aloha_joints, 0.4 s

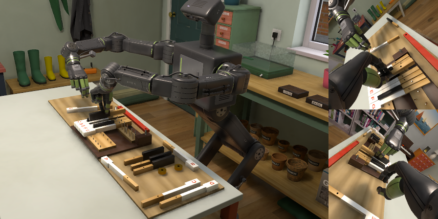R joints 93 61 -91 80 138 -72 -70, 497 -240 118, 1 20 -98, 12 97 20, 19, tips 15 30 124, 24 64 126, 7 63 125, -10 40 66, -22 39 59. L joints 96 14 -93 80 114 -56 -30, 472 -71 101, 0 -3 -100, 2 100 -3, 7, tips 15 -35 124, 24 -57 125, 7 -56 126, -10 -43 56, -22 -42 51. Torso joints 350. Base. Camera 1024 1142 675, -53 -75 -40, -83 56 4
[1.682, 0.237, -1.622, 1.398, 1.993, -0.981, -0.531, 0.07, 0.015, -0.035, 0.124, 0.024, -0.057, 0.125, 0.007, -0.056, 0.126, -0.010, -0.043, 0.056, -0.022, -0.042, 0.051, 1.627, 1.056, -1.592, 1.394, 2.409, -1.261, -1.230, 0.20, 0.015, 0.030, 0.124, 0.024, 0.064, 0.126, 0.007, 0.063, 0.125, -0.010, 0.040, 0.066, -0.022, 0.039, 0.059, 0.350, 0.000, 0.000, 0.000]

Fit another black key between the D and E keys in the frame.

[1.681, 0.250, -1.634, 1.438, 1.956, -0.947, -0.521, 0.00, 0.017, -0.051, 0.119, 0.023, -0.051, 0.123, 0.006, -0.048, 0.123, -0.010, -0.044, 0.055, -0.021, -0.041, 0.051, 1.627, 1.056, -1.592, 1.393, 2.410, -1.261, -1.231, 0.20, 0.015, 0.030, 0.124, 0.024, 0.064, 0.126, 0.007, 0.063, 0.125, -0.010, 0.040, 0.066, -0.021, 0.039, 0.060, 0.350, 0.000, 0.000, 0.000]
